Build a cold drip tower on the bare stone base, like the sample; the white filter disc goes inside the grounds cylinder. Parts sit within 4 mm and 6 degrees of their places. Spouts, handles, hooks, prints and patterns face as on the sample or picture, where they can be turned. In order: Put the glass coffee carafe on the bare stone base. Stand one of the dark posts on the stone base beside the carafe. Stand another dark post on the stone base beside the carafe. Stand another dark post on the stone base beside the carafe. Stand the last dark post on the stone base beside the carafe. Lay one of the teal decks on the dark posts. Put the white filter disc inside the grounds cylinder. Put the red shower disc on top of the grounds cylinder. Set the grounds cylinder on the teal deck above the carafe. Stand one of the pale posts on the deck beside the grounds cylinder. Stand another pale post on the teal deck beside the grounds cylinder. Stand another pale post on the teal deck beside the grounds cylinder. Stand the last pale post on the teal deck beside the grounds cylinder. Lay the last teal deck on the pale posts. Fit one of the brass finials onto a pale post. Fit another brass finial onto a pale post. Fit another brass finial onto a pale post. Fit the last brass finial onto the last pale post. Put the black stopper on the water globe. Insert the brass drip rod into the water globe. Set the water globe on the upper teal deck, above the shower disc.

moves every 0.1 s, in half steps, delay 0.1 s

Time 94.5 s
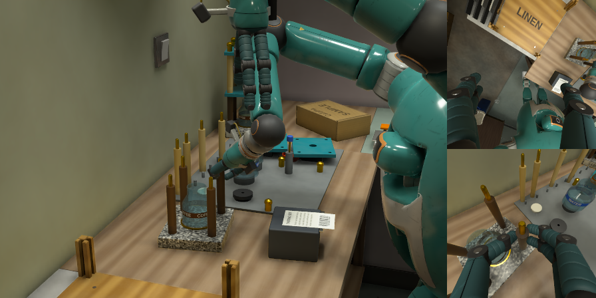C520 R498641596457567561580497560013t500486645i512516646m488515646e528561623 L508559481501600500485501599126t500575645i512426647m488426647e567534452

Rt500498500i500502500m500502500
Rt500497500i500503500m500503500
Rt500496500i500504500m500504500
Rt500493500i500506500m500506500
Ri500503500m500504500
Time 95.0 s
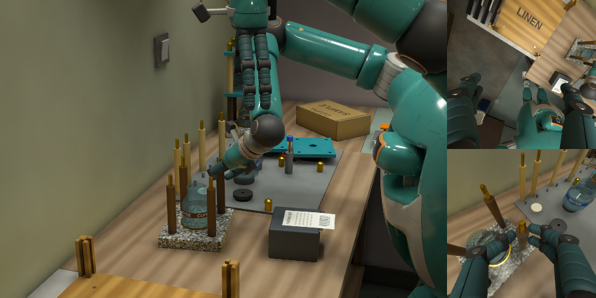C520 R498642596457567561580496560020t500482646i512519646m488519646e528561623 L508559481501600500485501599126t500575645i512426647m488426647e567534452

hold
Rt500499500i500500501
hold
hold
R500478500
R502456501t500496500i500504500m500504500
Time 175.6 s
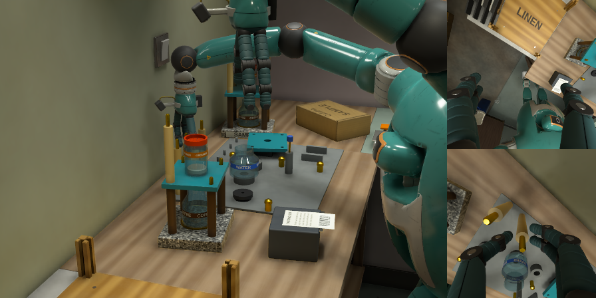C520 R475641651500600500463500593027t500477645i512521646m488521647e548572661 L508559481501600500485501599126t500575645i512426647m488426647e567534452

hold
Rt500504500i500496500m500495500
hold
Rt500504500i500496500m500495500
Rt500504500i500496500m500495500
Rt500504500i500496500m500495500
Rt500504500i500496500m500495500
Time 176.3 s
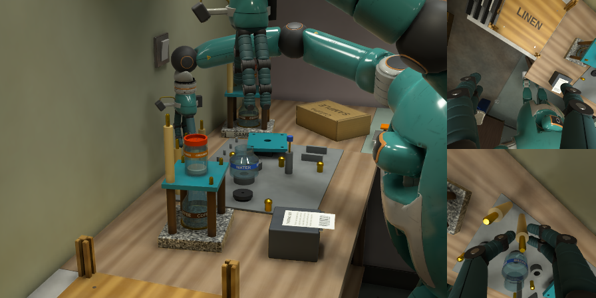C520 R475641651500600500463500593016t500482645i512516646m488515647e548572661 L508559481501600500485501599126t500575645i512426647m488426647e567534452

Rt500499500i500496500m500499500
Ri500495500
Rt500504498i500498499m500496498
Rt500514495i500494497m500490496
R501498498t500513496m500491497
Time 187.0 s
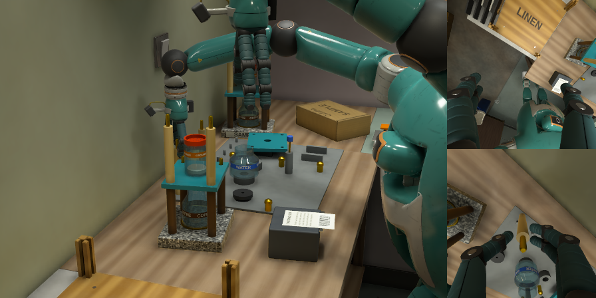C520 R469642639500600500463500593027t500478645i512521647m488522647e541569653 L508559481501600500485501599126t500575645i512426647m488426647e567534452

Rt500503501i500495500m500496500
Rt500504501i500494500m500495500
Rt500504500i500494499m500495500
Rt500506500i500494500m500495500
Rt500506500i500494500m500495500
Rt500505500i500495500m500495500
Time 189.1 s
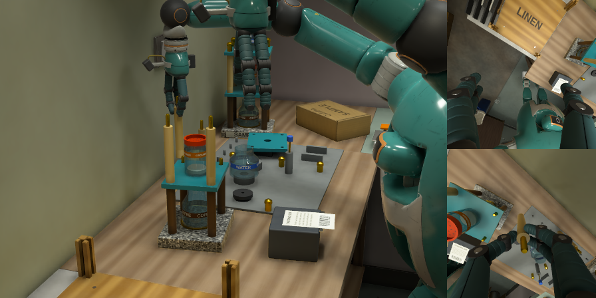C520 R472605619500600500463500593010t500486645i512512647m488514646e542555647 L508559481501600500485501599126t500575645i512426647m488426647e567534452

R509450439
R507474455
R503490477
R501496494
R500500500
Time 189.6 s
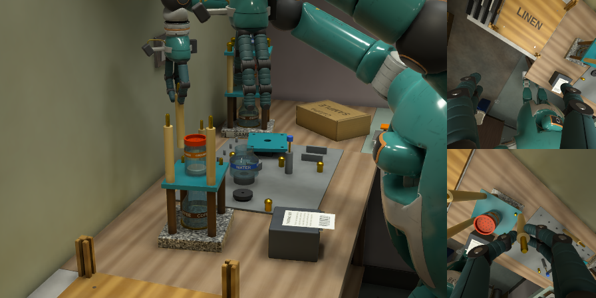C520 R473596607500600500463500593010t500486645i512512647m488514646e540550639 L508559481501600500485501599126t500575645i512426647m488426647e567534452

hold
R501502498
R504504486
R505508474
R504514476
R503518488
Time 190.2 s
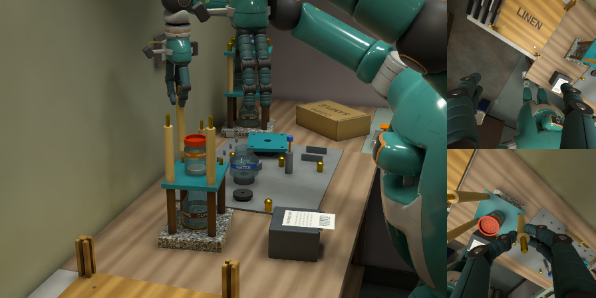C520 R474597603500600500463500593010t500486645i512512647m488514646e539550639 L508559481501600500485501599126t500575645i512426647m488426647e567534452

R502518496
R500516500
R499514502
R500512500
R500508500
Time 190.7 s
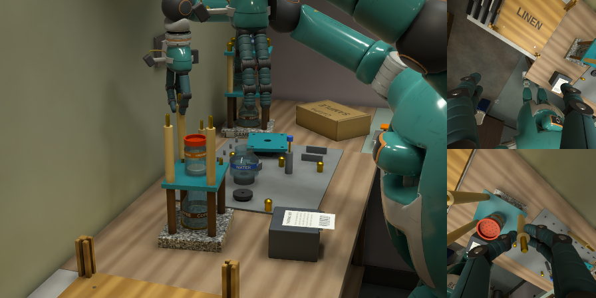C520 R474601603500600500463500593009t500486645i512512647m488514646e539552639 L508559481501600500485501599126t500575645i512426647m488426647e567534452

hold
hold
hold
R503510499502500501500
R504516495503500503500
R502518494503500503500
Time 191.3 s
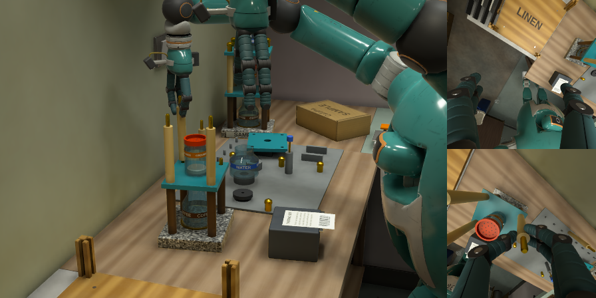C520 R474603602499600501463499593009t500486645i512512647m488514646e539552640 L508559481501600500485501599126t500575645i512426647m488426647e567534452

R502516494504500502500
hold
R501508498
hold
hold
hold
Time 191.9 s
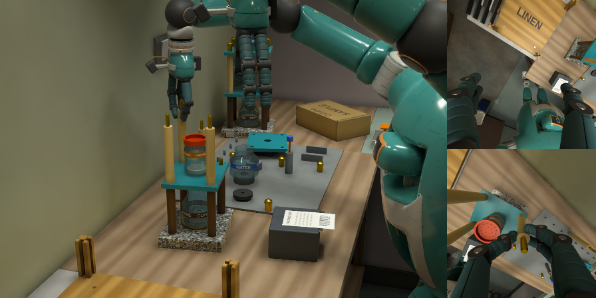C520 R475605602498600503463497593009t500486645i512512647m488514646e539552640 L508559481501600500485501599126t500575645i512426647m488426647e567534452

R499508502
R499504502
R502502501t500515494i500487495m500487495
Rt500505498i500495498m500496498
R500502500t500499500i500501500m500501500
R500502500t500498500i500502500m500502500
Rt500497500i500503500m500503500
Rt500496500i500504500m500504500
Rt500495500i500507500m500506500
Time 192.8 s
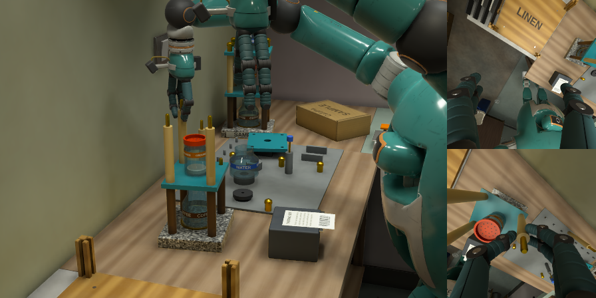C520 R475604602498600503463497593015t500483645i512514647m488516646e539552640 L508559481501600500485501599126t500575645i512426647m488426647e567534452

Rm500504500
Rm500502500
Ri500501500
hold
hold
R500478500
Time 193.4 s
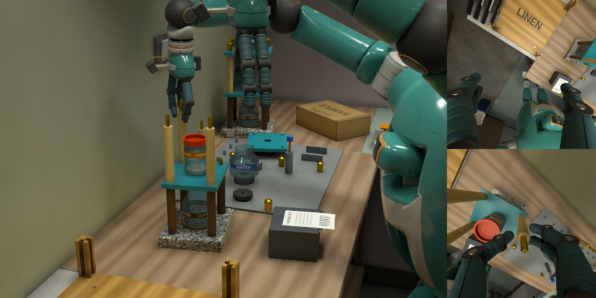C520 R475605602498600503463497593025t500479645i512521647m488521646e539552640 L508559481501600500485501599126t500575645i512426647m488426647e567534452

R500456500t500499500i500501500m500501500
R501438498e505472483
R501436503t500499500
R502444516t500499500
R504466532499500502500
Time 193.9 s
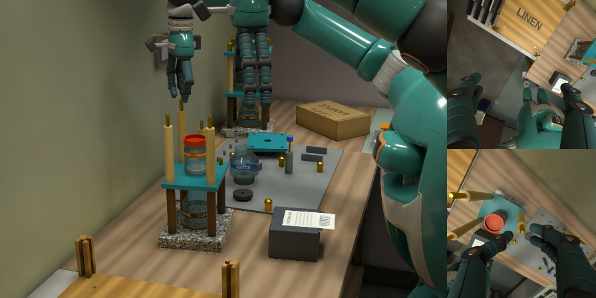C520 R475591602498600503463497593027t500478645i512522647m488522646e540547638 L508559481500600500485500599126t500575645i512426647m488426647e568533452

R506486561498500504500
R509504589498500504500
R512522603498500506500
R512534603496498505500
R510542602496498505500
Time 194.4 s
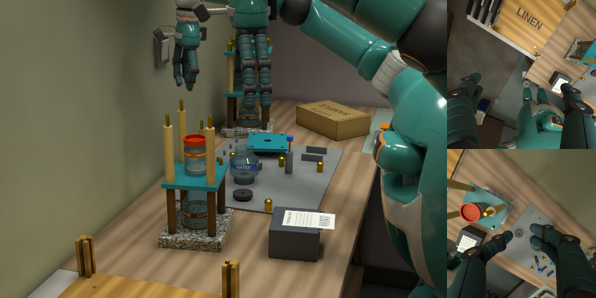C520 R478591623494600501463497593027t500477645i512522647m488522646e547549649 L508559481501600500485500599126t500575645i512426647m488426647e567534452

R511546601496500505500
R512548599
R512550599498500504500
R511552596498500506500e541518537
R511554596496500505500
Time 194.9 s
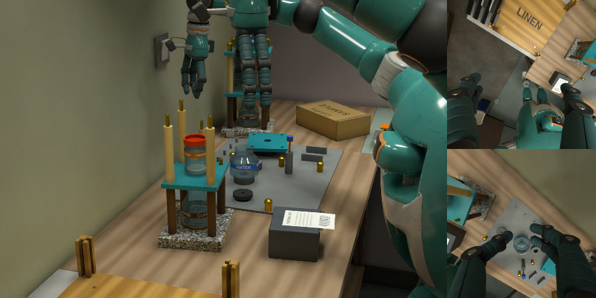C520 R481604650491600498463499593027t500477645i512522647m488522646e558556664 L508559481501600500485500599126t500575645i512426647m488426647e567534452

R510556594496500505500
R508558591498500506500
R508562586498500504500
R509562580498500504500
R506554557498500504500
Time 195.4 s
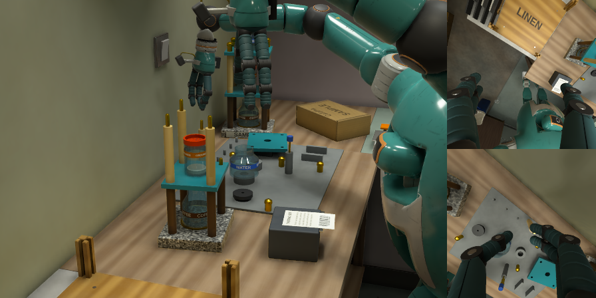C520 R484620674487599495462500593027t500477645i512522647m488522646e566562671 L508559481500600500485500599126t500575645i512426647m488426647e567534451

R505540535
R503522514
hold
hold
hold
hold
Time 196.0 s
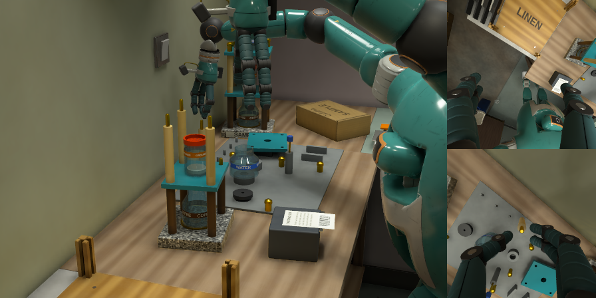C520 R485627681485599494462500593027t500477645i512522647m488522646e567564672 L508559481501600500485501599126t500575645i512426647m488426647e567534452

hold
R501516498
R501536498
R500552500
R498556499
R501550498
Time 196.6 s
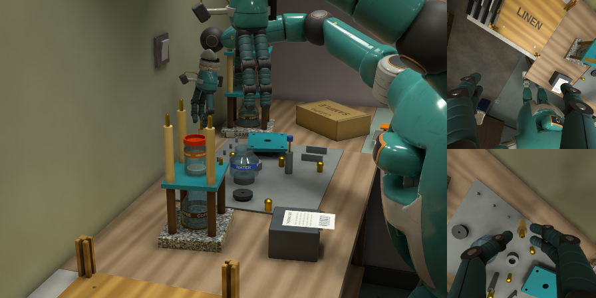C520 R485635680486599494462500593027t500477645i512522647m488522646e566566672 L508559481501600500485501599126t500575645i512426647m488426647e567534452

R500538500
R500520500
hold
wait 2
Rt500505500i500495500m500495500
R502500501
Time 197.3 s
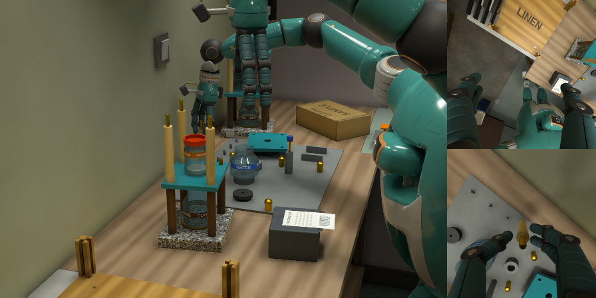C520 R485642680485599494462500593027t500477645i512522647m488522646e565568673 L508559481501600500485501599126t500575645i512426647m488426647e567534452

Ri500495500
Rt500505500i500494500m500495500
Rt500505500i500495500m500495500
Rt500505500i500494500m500495500
Rt500501500i500498500m500499500
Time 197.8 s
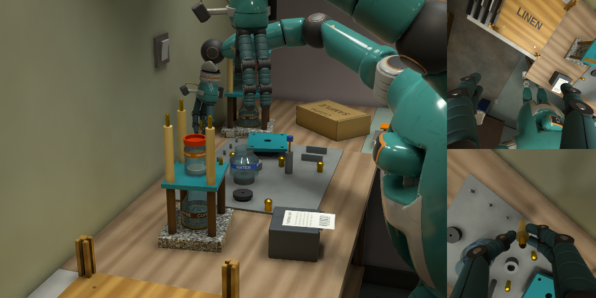C520 R485641680485599494462500593013t500484646i512514647m488515647e566568673 L508559481501600500485501599126t500575645i512426647m488426647e567534452

Rt500508497i500493497m500494498
Rt500516492i500487494m500489495
Rt500522489i500483492m500484493
R500496500
R501482498i500483493
R501466494
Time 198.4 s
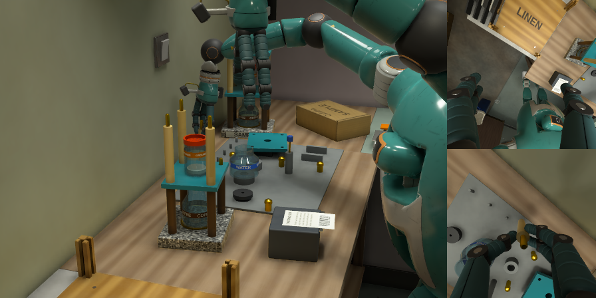C520 R485641680486599494462500593010t500486645i512513647m488513646e566568673 L508559481501600500485501599126t500575645i512426647m488426647e567534452

R504452476
R508444456e515476500
R510438437
R512438422498500499500
R514444417
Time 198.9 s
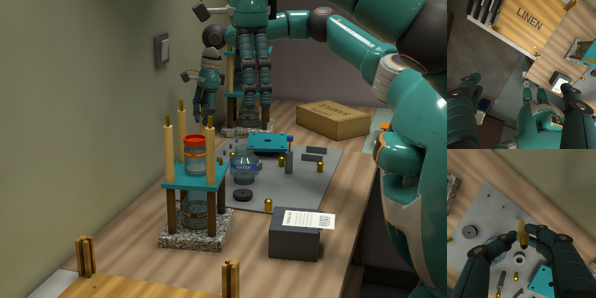C520 R486628671485599494462500593010t500486645i512513647m488513646e569563673 L508559481500600500485501599126t500575645i512426647m488426647e567534452

R515444415
R513446414500500500500
R514448412
R515450411
R515452411
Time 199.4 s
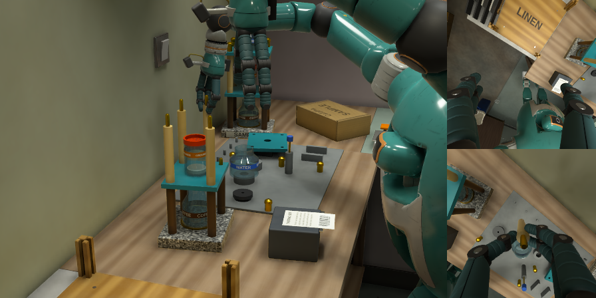C520 R490614648485599494463500593010t500486645i512513647m488513646e570560672 L508559481501600500485501599126t500575645i512426647m488426647e567534452

R513454410
R514456408e475476476
R515460406
R515462406
R516468409
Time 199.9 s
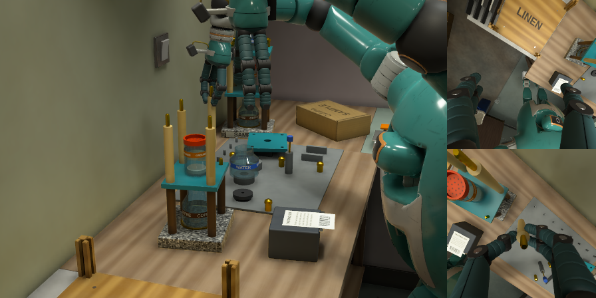C520 R493602626485599494463500593010t500486645i512513647m488513646e564555667 L508559481501600499485501599126t500575645i512426647m488426647e567534452

R515476415
R510484432
R507492455
R503498477
hold
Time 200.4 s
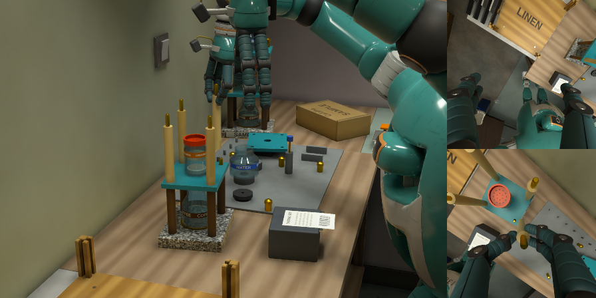C520 R496596604485599494463500593010t500486645i512513647m488513646e557551660 L508559481501600500485501599126t500575645i512426647m488426647e567534452

hold
hold
R506504487e502492496
R510510476
R510514478
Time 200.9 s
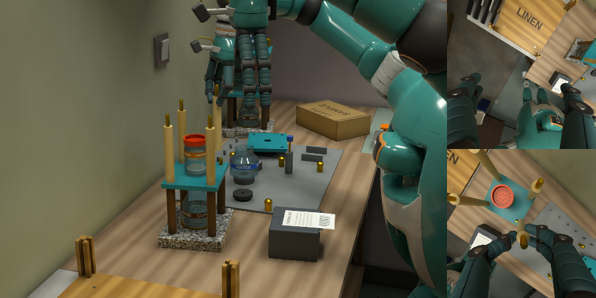C520 R497596602485599494463501593010t500486645i512513647m488513646e556550659 L508559481501600500485501599126t500575645i512426647m488426647e567534452

R505516489
R502516496
R500516500
R499514502
R500512500
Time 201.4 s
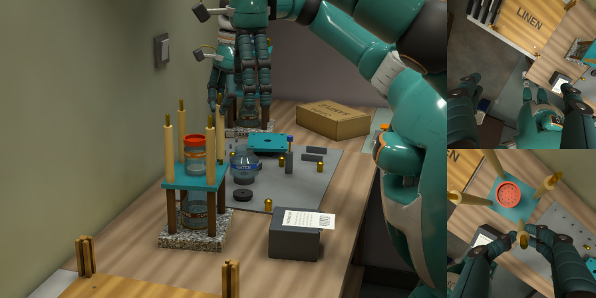C520 R498600599485599494462500593010t500486645i512513647m488513646e555550659 L508559481501600500485501599126t500575645i512426647m488426647e567534452

R500508500
hold
hold
R501510498502500501500i500482492m500484493
R501518494504500502500
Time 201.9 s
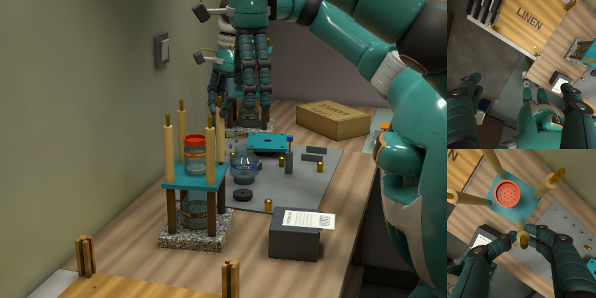C520 R498602599485599494463500593010t500486645i512513647m488513646e555551659 L508559481501600500485501599126t500575645i512426647m488426647e567534452

R501520492506500501500
R501518494
R501514498504500500500
R500510500
R500510500
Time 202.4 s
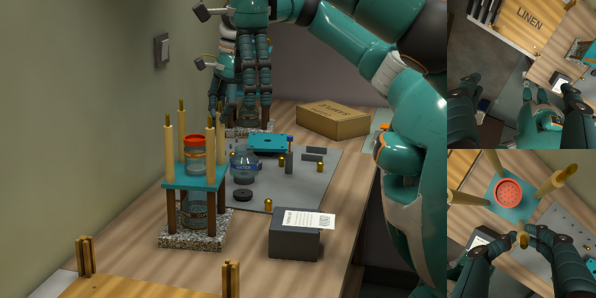C520 R498605597484599497463496593009t500486644i512513646m488513646e554551658 L508559481501600500485501599126t500575645i512426647m488426647e567534452

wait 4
R501506503
R501502503
hold
R500500500t500516493i500486494m500487495
Rt500505498i500495498m500496498
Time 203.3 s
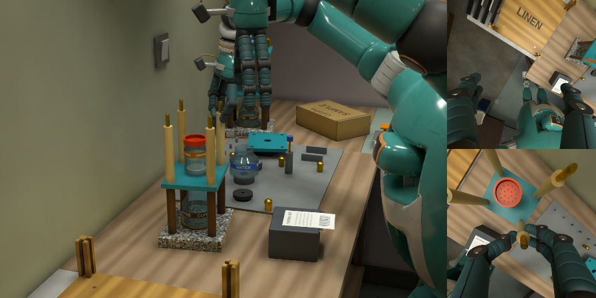C520 R498604598485599498463496593009t500486645i512513646m488513646e554551657 L508559481501600500485501599126t500575645i512426647m488426647e567534452

Rt500499500i500501500m500501500
Rt500498500i500502500m500502500
Rt500497500i500503500m500503500
Rt500496500i500504500m500504500
Rt500494500i500507500m500506500
Rt500496500
Ri500503500
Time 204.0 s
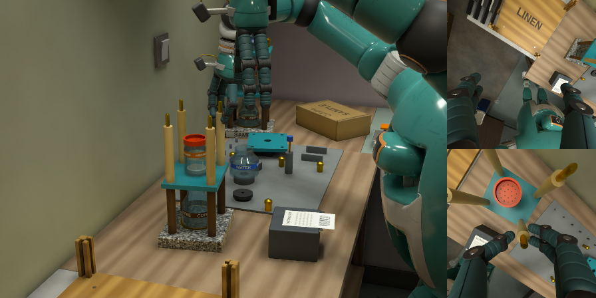C520 R498604598485599498462496593021t500480645i512518647m488518646e554551657 L508559481501600500485501599126t500575645i512426647m488426647e567534452

hold
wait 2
R500480500t500499501
R500456500t500495501i500504500m500505501
R500440500t500486501i500513500m500513501
R501438503500502500500t500479500i500521500m500521500
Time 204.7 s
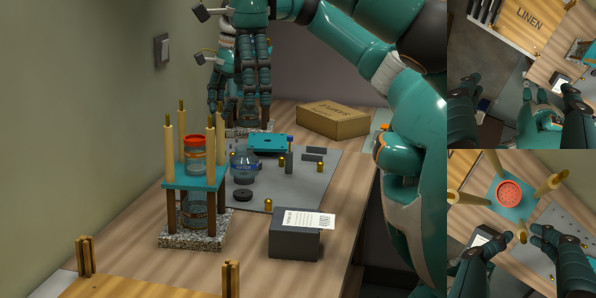C520 R498600598485599498462496593028t500477646i512522647m488522646e554550657 L508559481501600500485501599126t500575645i512426647m488426647e567534452

R505450513498506499500t500475500i500526500m500525500
R510470528498514499500t500473499i500527499m500527499e519490511
R513492549498524499500t500473499i500527499m500528499
R519508567499530497500t500474499i500528498m500524499
R522522579497536497500t500484499m500517499
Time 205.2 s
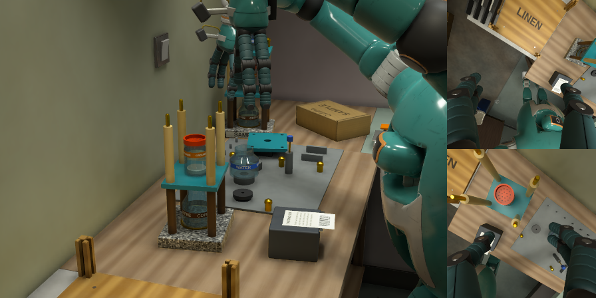C520 R500589603484599498472498596098t500441646i512557647m488557647e558547659 L508559481500600500485500599126t500575645i512426647m488426647e567534452

R523528582497538497500t500492499m500511498
R524532580497538497500t500494498
R522534579499536497500t500496499
R522536579499536497500
R524538580496538498500m500501500
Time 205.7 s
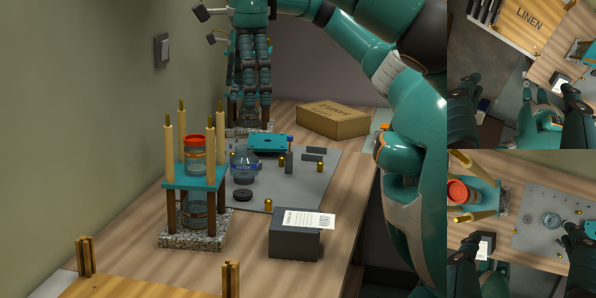C520 R507596625487599501506500600126t500422644i512577645m488576645e571554671 L508559481501600500485500599126t500575645i512426647m488426647e567534452

R524540580496538498500
R522542579497538497500
R520542579499536497500
R522544579499536497500
R524544580497538497500
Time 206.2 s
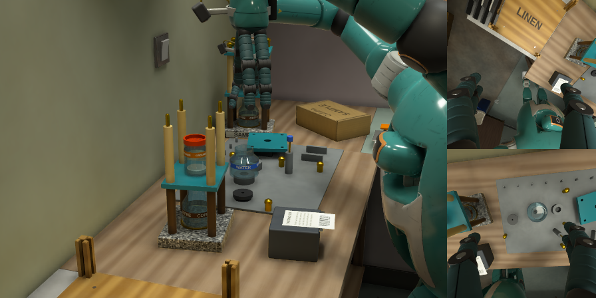C520 R513607647489599502540502592126t500422644i512577645m488577645e585561678 L508559481501600500485500599126t500575645i512426647m488426647e567534452

R522544579496538498500e545524513
R522544579498538499500e541524511
R523546578499536497500e534520508
R522546579497536497500
R522548579497538497500
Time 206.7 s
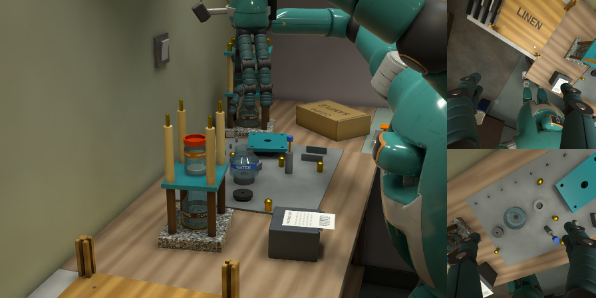C520 R520619668492600503569503572126t500422644i512577645m488577645e597567681 L508558481500600500485500599126t500575645i512426647m488426647e567534452

R520546579498538499500
R522548579499538497500
R522550579499536497500
R523550578496536498500
R523552578496538498500e499508502
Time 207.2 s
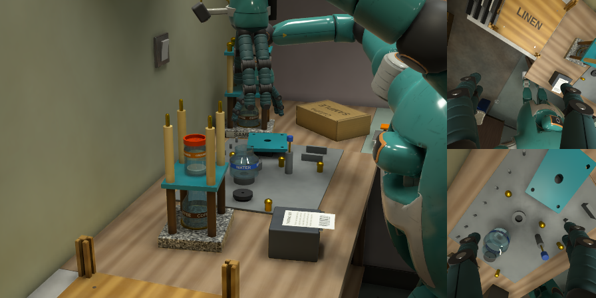C520 R526632690496600503590502544126t500422644i512577645m488577645e603568682 L508559481501600500485500599126t500575645i512426647m488426647e567534452

R522552579499538497500
R520554579499536497500
R523556578499538497500
R522556575496536498500
R520556570498534499500e450488494
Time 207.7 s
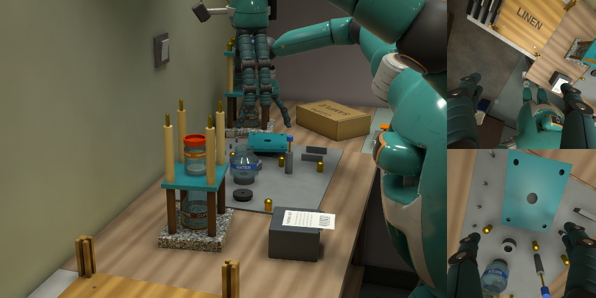C520 R533647711499600501599501510126t500422644i512577645m488577645e600568682 L508559481501600500485501599126t500575645i512426647m488426647e567534452

R514548552501526498500
R510538533501516498500
R502520516500508500500
hold
hold
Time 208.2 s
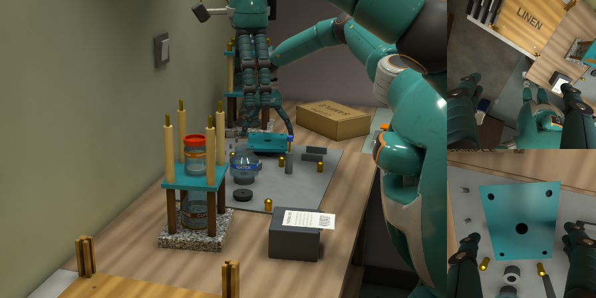C520 R536658723500600500599500489126t500422644i512577645m488577645e589567680 L508559481501600500485501599126t500575645i512426647m488426647e567534452

hold
R502512501
R501526503
R501530503
R500524500
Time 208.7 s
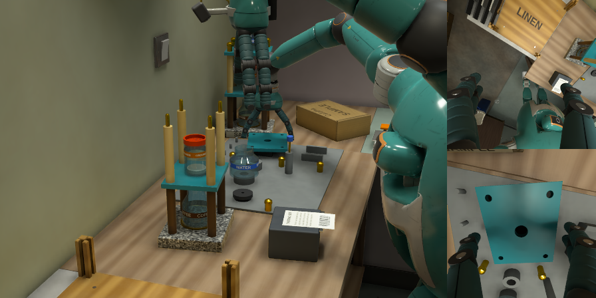C520 R537661723500600500599500489126t500422644i512577645m488577645e587568680 L508559481501600500485501599126t500575645i512426647m488426647e567534452

R500514500
hold
hold
hold
Rt500507501i500494501m500496501
hold
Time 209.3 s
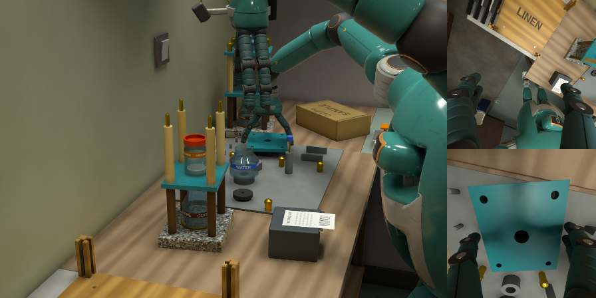C520 R537664724500600500599500489126t500422644i512577645m488577645e585568680 L508559481501600500485501599126t500575645i512426647m488426647e567534452

Ri500496501
Rt500505500i500494500m500493501
Rt500499501i500499501
Rt500501501i500499501m500498501
Rt500516504i500490503m500491503
Rt500532505i500477505m500480505
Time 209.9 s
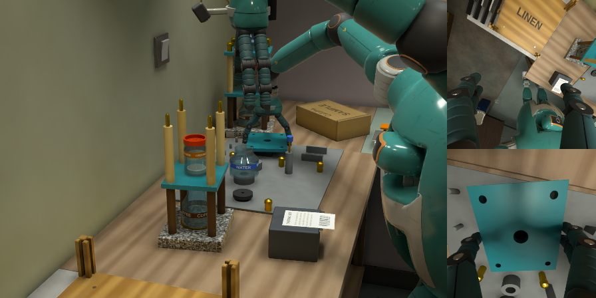C520 R537664724500600500599500489126t500426645i512571647m488570646e585568680 L508559481501600500485501599126t500575645i512426647m488426647e567534452

Rt500541504i500468505m500470505
Rm500469505
R500498500t500539503i500468504
R499482497
R497460492
R493438471
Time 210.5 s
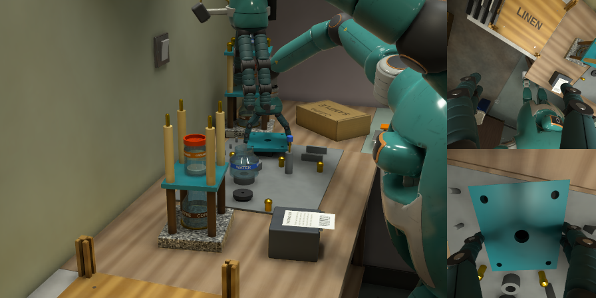C520 R537663723500600500599500489122t500430646i512569647m488570647e586568680 L508559481501600500485501599126t500575645i512426647m488426647e567534452

R487426449
R480424435e545484502
R477426427e533486499
R478430421500502500500
R475432417
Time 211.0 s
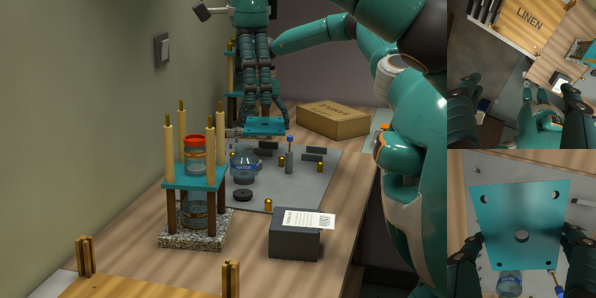C520 R533646712500600500599500489122t500431646i512569647m488570647e598565681 L508559481501600500485501599126t500575645i512426647m488426647e567534452

R476434415498502499500
R477438413
R475438413498502499500
R475440413
R475442413
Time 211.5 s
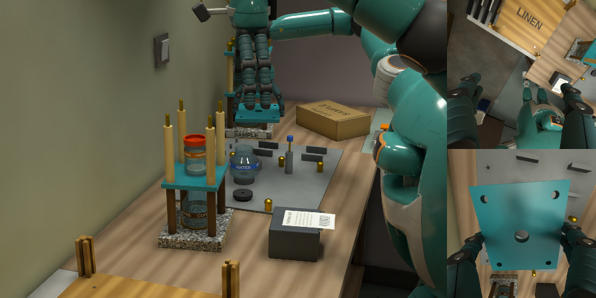C520 R526627687500600500599500487122t500431646i512569647m488570647e600563680 L508559481501600500485501599126t500575645i512426647m488426647e567534452

R475442413500502500500
R474442410
R474444410
R474446410498502499500
R474446408
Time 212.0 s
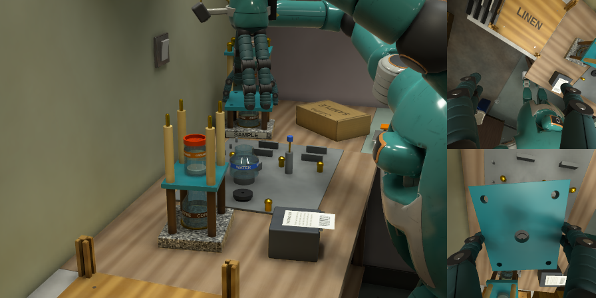C520 R519613666500600501599501486122t500431646i512569647m488570647e591562679 L508559481501600499485501599126t500575645i512426647m488426647e567534452

R473448407
R473450407500502500500e435484474
R473450407e435480469
R473450407500502500500e433474462
R473456406
